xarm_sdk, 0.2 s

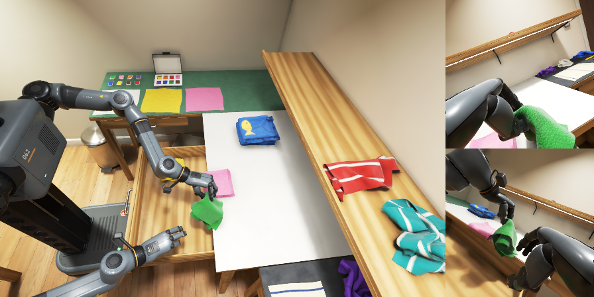R 556 -296 876, 42 35 -83, 85 15 50, 51, tips 17 13 124, 27 80 124, 6 81 125, -13 40 66. L 713 -173 911, 37 -35 -86, -90 7 -42, 7, tips 14 -23 124, 23 -46 123, 6 -47 123, -14 -43 56. Base. Camera 656 -577 1721, 14 62 -77, 99 -15 5
right.set_servo_cartesian([556.4, -295.8, 875.5, 149.2, -13.7, 108.2])
right.set_gripper_position(447)
right.move_thumb(16.8, 13.3, 123.5)
right.move_index(26.6, 80.0, 124.4)
right.move_middle(5.6, 80.6, 124.7)
right.move_ring(-13.1, 40.5, 66.3)
left.set_servo_cartesian([713.4, -172.7, 911.1, -154.0, -16.6, -102.6])
left.set_gripper_position(64)
left.move_thumb(14.3, -22.7, 123.6)
left.move_index(23.4, -46.2, 123.5)
left.move_middle(5.6, -46.5, 123.4)
left.move_ring(-13.6, -42.8, 56.2)
base.move(0.0, 0.0, 0.0)

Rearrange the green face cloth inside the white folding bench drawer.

right.set_servo_cartesian([546.3, -303.9, 881.2, 150.2, -14.0, 108.9])
right.set_gripper_position(445)
right.move_thumb(16.7, 13.4, 123.5)
right.move_index(26.8, 80.7, 124.7)
right.move_middle(5.6, 80.5, 124.8)
right.move_ring(-13.5, 40.5, 66.0)
left.set_servo_cartesian([711.8, -172.7, 932.2, -161.9, -17.6, -100.3])
left.set_gripper_position(0)
left.move_thumb(21.7, -66.0, 106.3)
left.move_index(21.5, -27.8, 113.9)
left.move_middle(5.6, -29.6, 111.9)
left.move_ring(-13.4, -42.1, 56.7)
